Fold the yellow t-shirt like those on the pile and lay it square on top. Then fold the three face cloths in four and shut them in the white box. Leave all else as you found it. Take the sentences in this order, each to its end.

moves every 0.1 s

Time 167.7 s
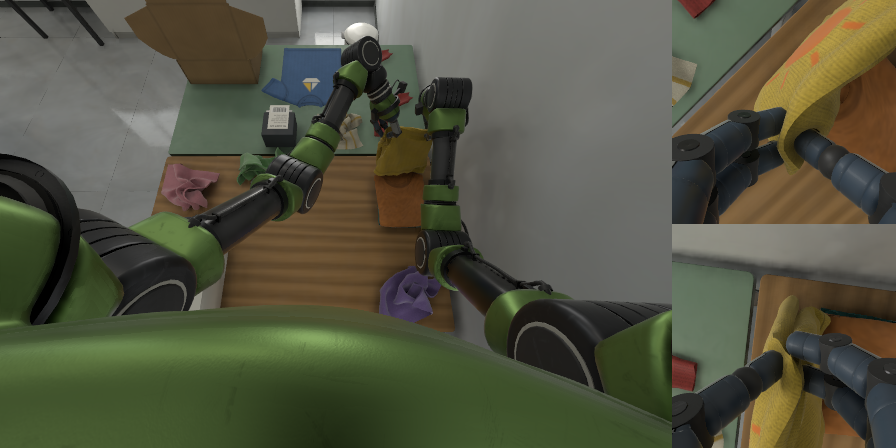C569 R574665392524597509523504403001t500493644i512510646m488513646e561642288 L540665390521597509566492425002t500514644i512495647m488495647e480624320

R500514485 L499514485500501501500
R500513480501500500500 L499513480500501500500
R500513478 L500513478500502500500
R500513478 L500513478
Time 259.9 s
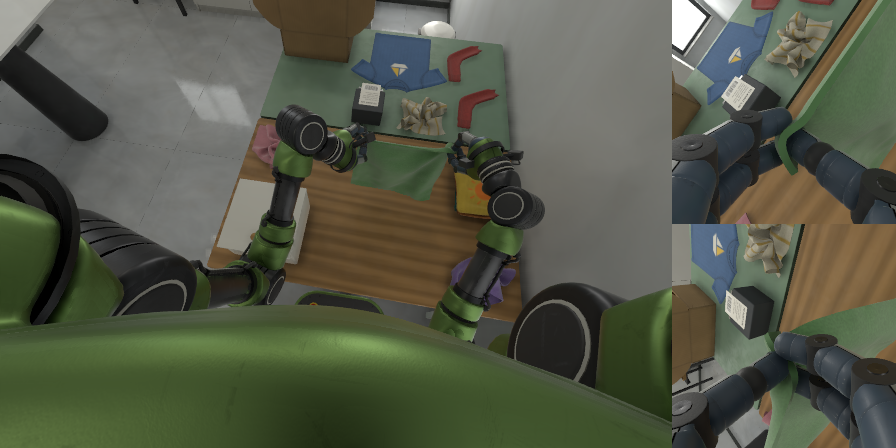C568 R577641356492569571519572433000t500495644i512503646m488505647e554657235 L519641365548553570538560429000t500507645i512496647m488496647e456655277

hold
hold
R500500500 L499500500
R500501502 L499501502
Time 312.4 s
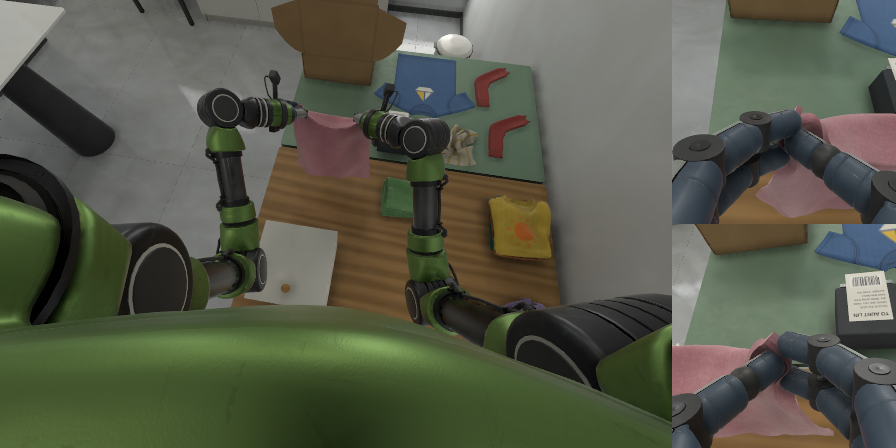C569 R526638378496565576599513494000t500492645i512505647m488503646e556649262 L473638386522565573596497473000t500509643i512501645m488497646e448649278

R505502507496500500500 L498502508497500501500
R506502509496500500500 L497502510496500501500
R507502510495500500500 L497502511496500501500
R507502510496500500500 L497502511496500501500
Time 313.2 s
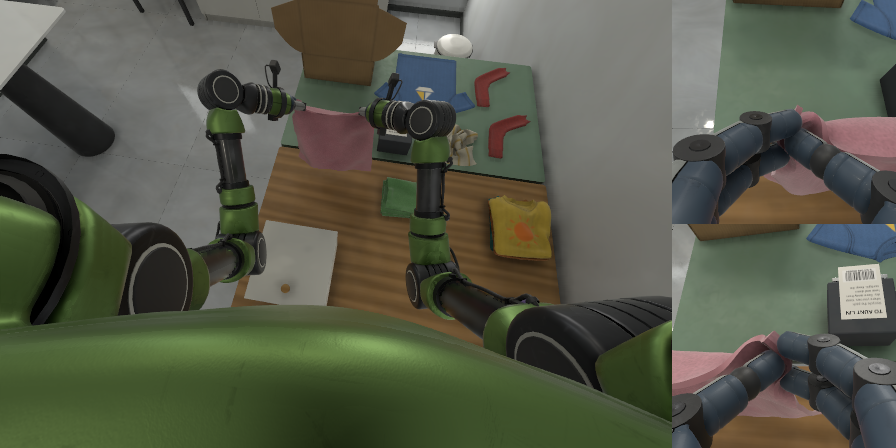C569 R530640384496571570599512493000t500492645i512505647m488503646e556647270 L472640393521571567596497473000t500509643i512502645m488497646e448647287

hold
hold
hold
hold
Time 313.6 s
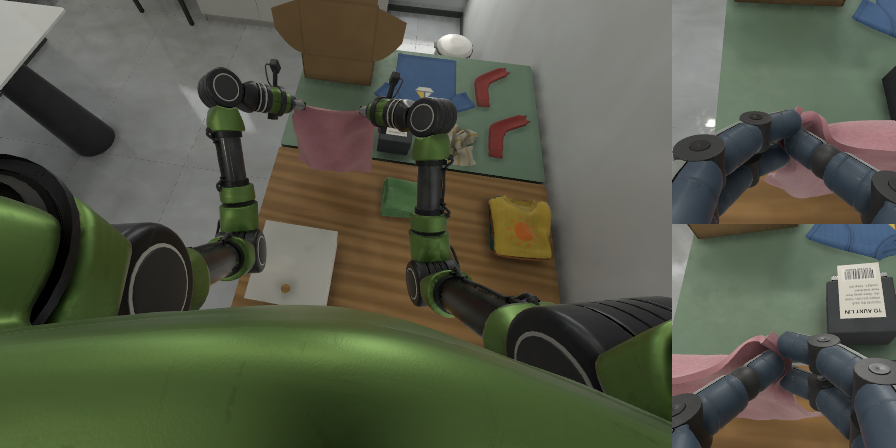C569 R530640384496572569599512493000t500492645i512505647m488503646e556646271 L471640394520572567596498473000t500509643i512502645m488497646e448646288

hold
hold
hold
hold
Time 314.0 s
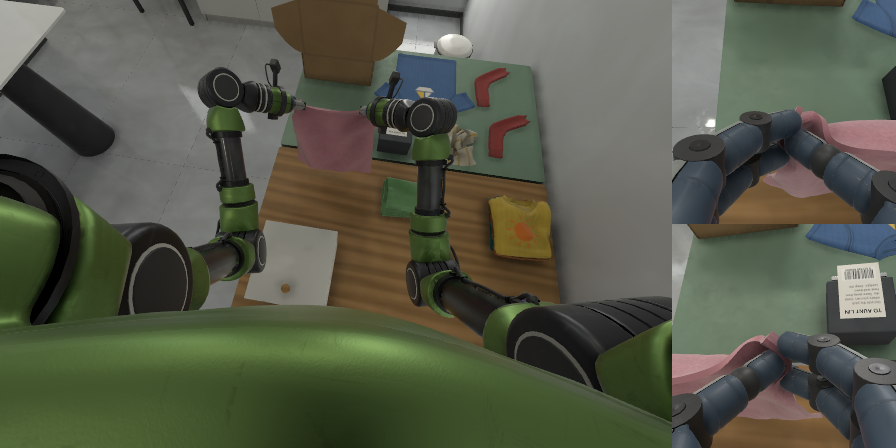C569 R530640384496572569599512493000t500492645i512505647m488503646e556646271 L472640394520572567596498473000t500509643i512502645m488497646e448646288

hold
hold
hold
hold
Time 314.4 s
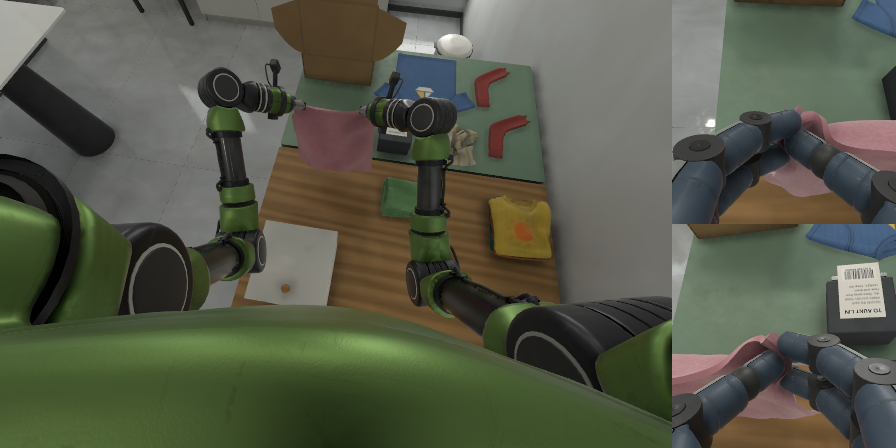C569 R530640384496572569599512493000t500492645i512505647m488503646e556646271 L472640394520572567596498473000t500509643i512502645m488497646e448646288

hold
hold
hold
hold
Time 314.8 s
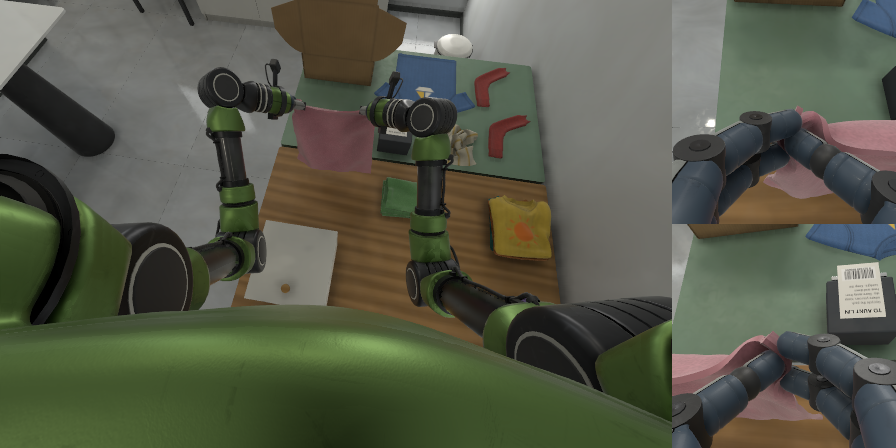C569 R530640384496572569599512493000t500492645i512505647m488503646e556646271 L472640394520572567596498473000t500509643i512502645m488497646e448646288

hold
hold
hold
hold
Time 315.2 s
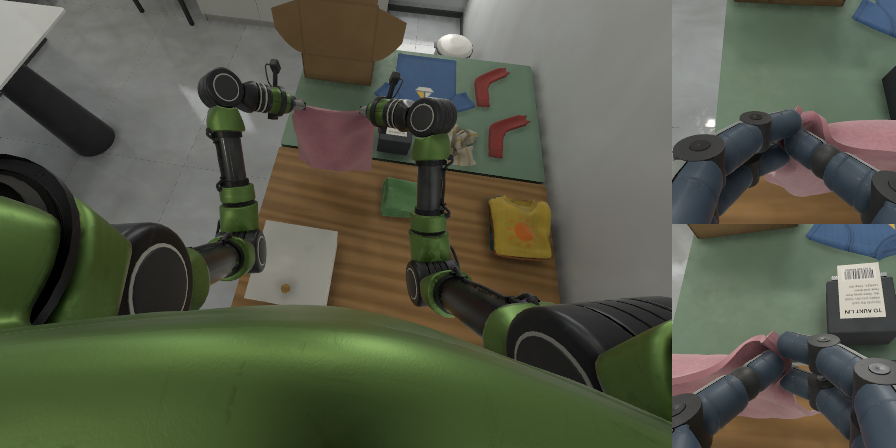C569 R530640384496572569599512493000t500492645i512505647m488503646e556646271 L472640394520572567596498473000t500509643i512502645m488497646e448646288

hold
hold
hold
hold
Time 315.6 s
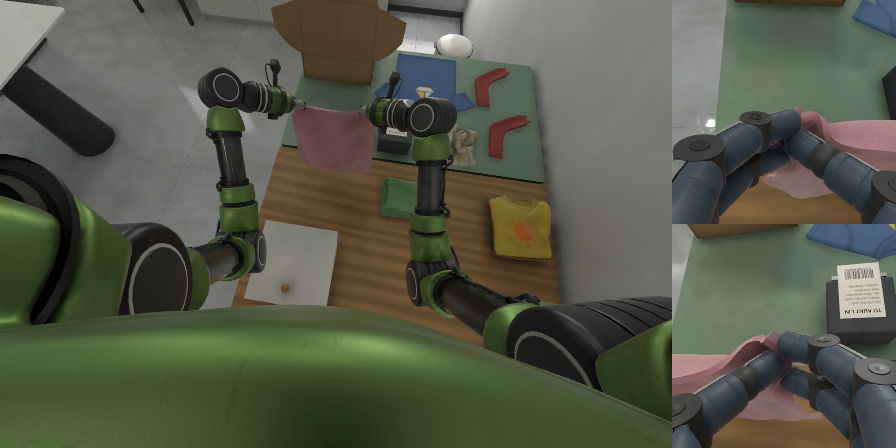C569 R530640384496572569599512493000t500492645i512505647m488503646e556646271 L472640394520572567596498473000t500509643i512502645m488497646e448646288

hold
hold
hold
hold
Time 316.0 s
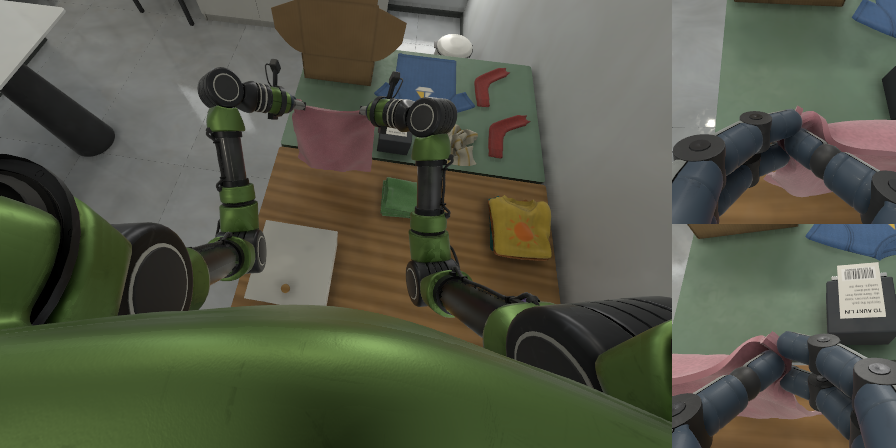C569 R530640384496572569599512493000t500492645i512505647m488503646e556646271 L472640394520572567596498473000t500509643i512502645m488497646e448646288

hold
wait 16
R500501499 L500501499
R501503498 L500503498499500500500
R501507497 L499507497
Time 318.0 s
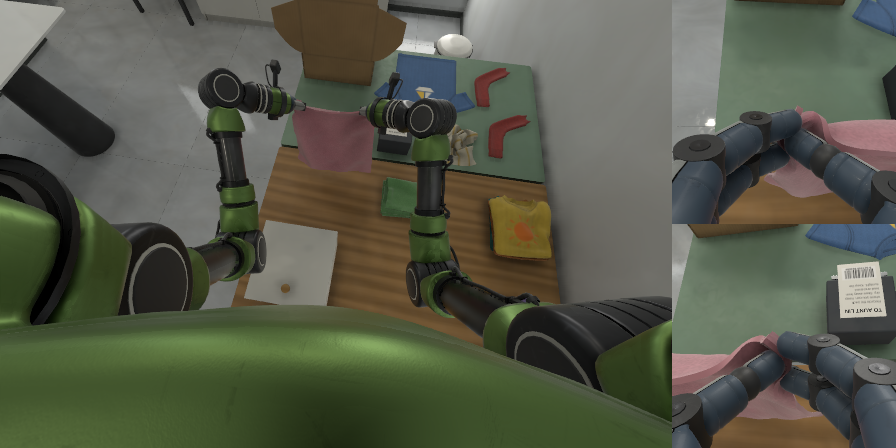C569 R530641384496572569599512493000t500492645i512505647m488503646e556647270 L471641394520572566596498473000t500509643i512502645m488497646e448646288

R501511495499500500500 L499510495
R501515493498500500500 L498515494498500501500
R501517491498500500500 L497518492
R500519490497500500500 L497519490497500501500
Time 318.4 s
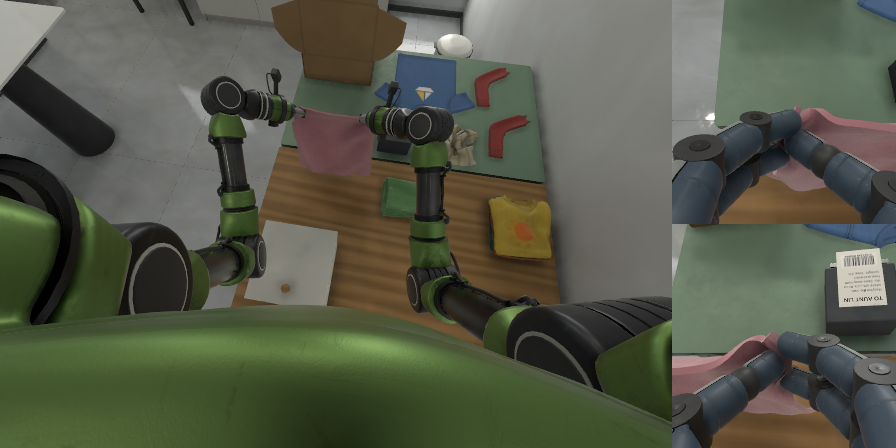C569 R531646382496574568599512493000t500492645i512505647m488503646e556648268 L471646392520574565596498473000t500509643i512502645m488497646e448647285

R499519488497500500500 L498519488497500501500
R498518487497500500500 L498517487497500501500
R498517485497500500500 L498517485497500501500
R498517483497500500500 L498516483497500501500
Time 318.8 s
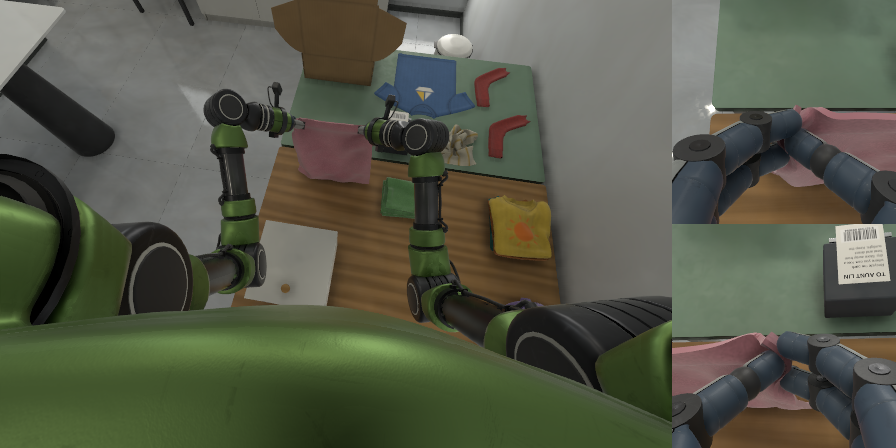C569 R530653378496576565599511492000t500492645i512505647m488503646e557649263 L470653387519576562596498473000t500509643i512502645m488497646e448649280

R498516482497500500500 L498515482497500501500
R498516482496500500500 L498516482497500501500
R498515483496500499500 L497516483497500501500
R498516483496500499500 L497516483496500501500
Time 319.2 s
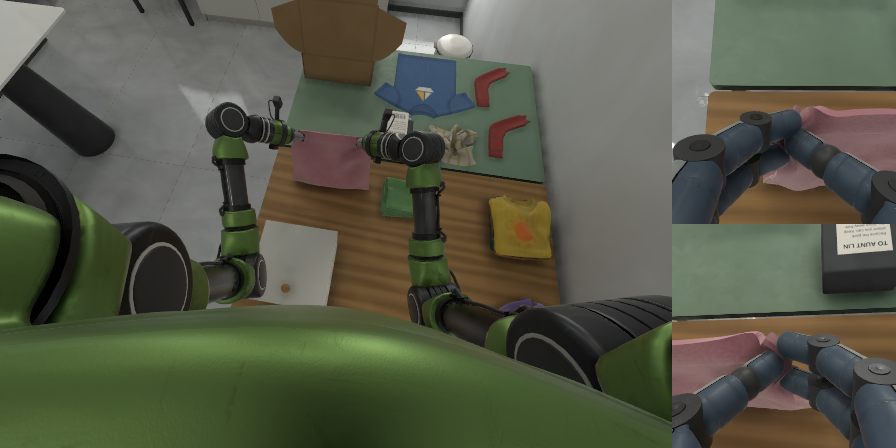C569 R529659372497579561599511492000t500492645i512505647m488503646e557650258 L469659381518579559596498473000t500509643i512502645m488497646e448650275

R498516483497500500500 L498515483496500501500
R498516483496500500500 L498516483496500501500
R498516483496500500500 L498516483497500502500
R498516483496500500500 L498515483497500502500
